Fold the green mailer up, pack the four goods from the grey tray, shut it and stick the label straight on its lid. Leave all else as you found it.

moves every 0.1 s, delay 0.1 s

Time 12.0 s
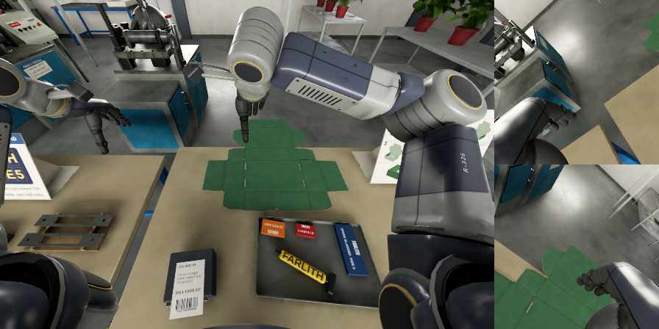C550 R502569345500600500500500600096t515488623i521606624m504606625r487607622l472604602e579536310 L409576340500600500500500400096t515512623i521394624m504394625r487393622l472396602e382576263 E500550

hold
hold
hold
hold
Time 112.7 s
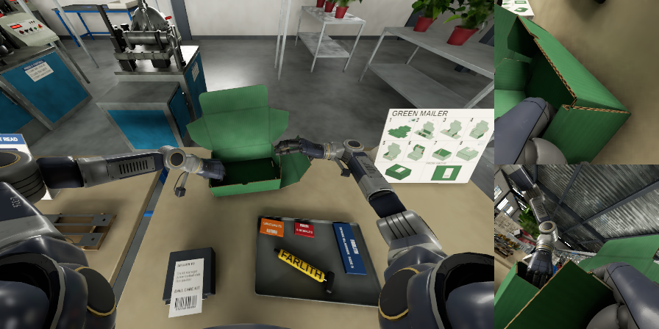C550 R541620357424565504435424504096t515485621i521606624m504606625r487606622l472603603e600603282 L470643351494593537400494499004t513468624i522449624m504449624r488448620l472449609e393560290 E500550

hold
Li499513494
hold
hold
Li501516493
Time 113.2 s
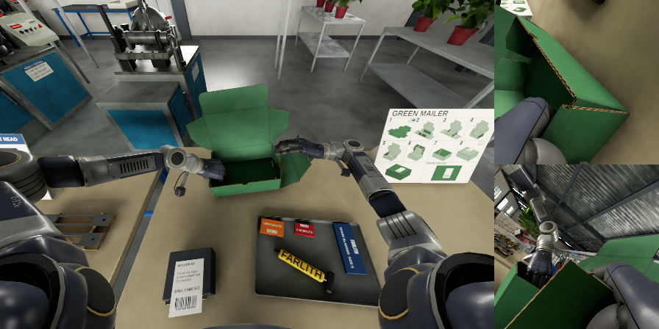C550 R541620357424565504435424504096t515485621i521606624m504606625r487606622l472603603e600603282 L470643351494593536400494499004t512468623i518449624m504449624r488448620l472449609e393560290 E500550

hold
hold
Lt497472488i499512495
Li498510495
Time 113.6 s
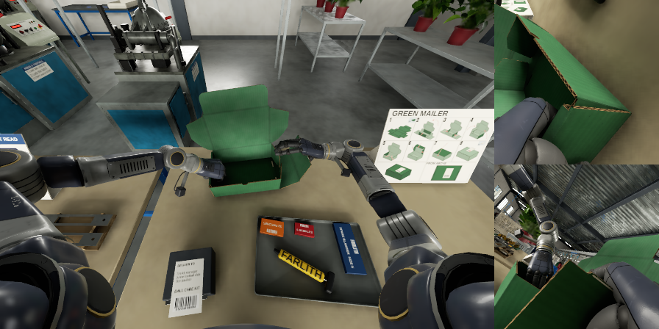C550 R541620357424565504435424504096t515485621i521606624m504606625r487606622l472603603e600603282 L470643351494593537400494499004t514468624i522449624m504449624r488448620l472449609e393560290 E500550

hold
hold
Li499513495m500502499
hold
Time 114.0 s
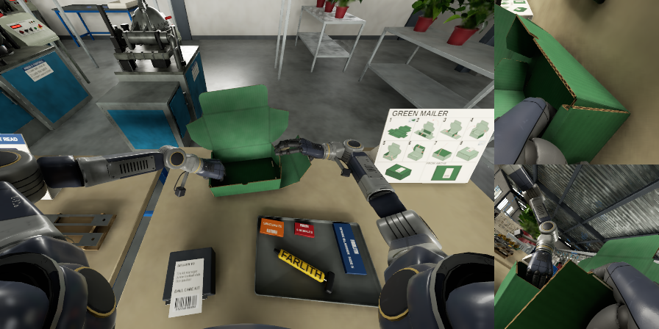C550 R541620357424565504435424504096t515485621i521606624m504606625r487606622l472603603e600603282 L470643351494593536400494499004t513468623i520449624m504449624r488448620l472449609e393560290 E500550

hold
hold
hold
hold
Lt499472488m500501499
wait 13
R493499498
R491499498t502508502 Lt500472488i499513494m500501500
R490498498
R489498497 Lt505471488m501505498
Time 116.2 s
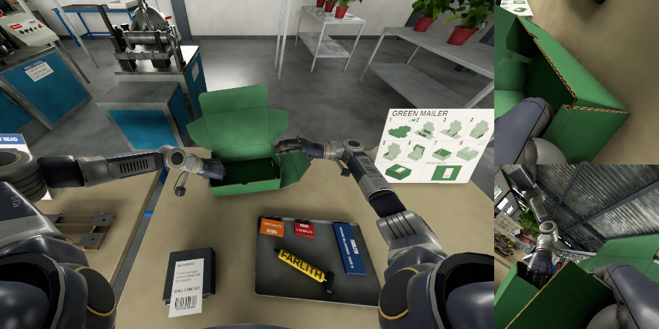C550 R540620357424565504435424504096t515485621i521606624m504606625r487606622l472603603e600603282 L470643351494593536400494499004t513468623i520449624m504449624r488448620l472449609e393560290 E500550

R488498497
R488499497
R488500497
hold
